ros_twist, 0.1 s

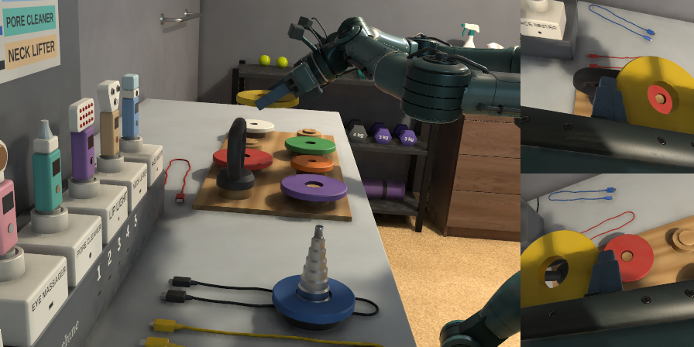R 653 -98 220, 79 1 -62, 2 -100 1, 0. L 650 52 215, 81 2 -59, 2 -100 0, 0. Base. Camera 426 1183 434, 18 -94 -30, -98 -21 6

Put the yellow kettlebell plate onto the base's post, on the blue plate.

right_twist: {linear: {x: 0.000, y: 0.000, z: 0.000}, angular: {x: 0.00, y: 0.00, z: 0.00}}
right_gripper: {position: 0.000}
left_twist: {linear: {x: 0.000, y: 0.000, z: 0.000}, angular: {x: 0.00, y: 0.00, z: 0.00}}
left_gripper: {position: 0.000}
cmd_vel: {linear: {x: -0.059, y: 0.098}, angular: {z: 0.58}}
